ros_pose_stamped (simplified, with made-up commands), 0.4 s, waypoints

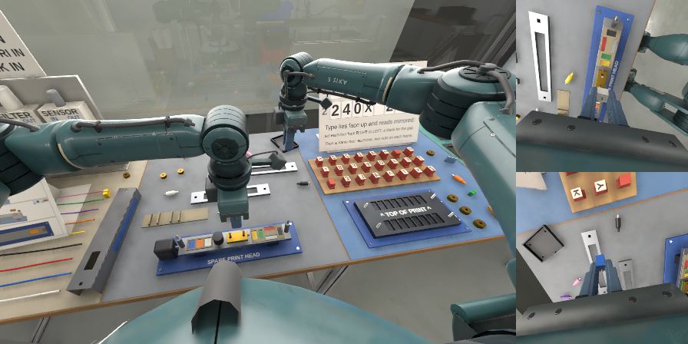R 584 -168 934, 0 0 -100, -100 -1 0, 14. L 349 2 934, 0 1 -100, -100 0 0, 19. Base. Head -8 45. Camera 110 -11 1303, 70 -10 -71, -14 -99 0
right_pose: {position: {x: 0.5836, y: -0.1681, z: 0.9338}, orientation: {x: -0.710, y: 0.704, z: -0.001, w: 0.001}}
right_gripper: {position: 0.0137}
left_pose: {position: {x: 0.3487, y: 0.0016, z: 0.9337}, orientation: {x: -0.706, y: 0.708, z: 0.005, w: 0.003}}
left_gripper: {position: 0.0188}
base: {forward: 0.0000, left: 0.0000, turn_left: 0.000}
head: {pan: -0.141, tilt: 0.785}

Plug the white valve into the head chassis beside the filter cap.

right_pose: {position: {x: 0.5837, y: -0.1681, z: 0.9338}, orientation: {x: -0.710, y: 0.704, z: -0.001, w: 0.001}}
right_gripper: {position: 0.0000}
left_pose: {position: {x: 0.3486, y: 0.0560, z: 0.9301}, orientation: {x: -0.710, y: 0.704, z: 0.005, w: 0.003}}
left_gripper: {position: 0.0000}
base: {forward: -0.0001, left: -0.0003, turn_left: 0.000}
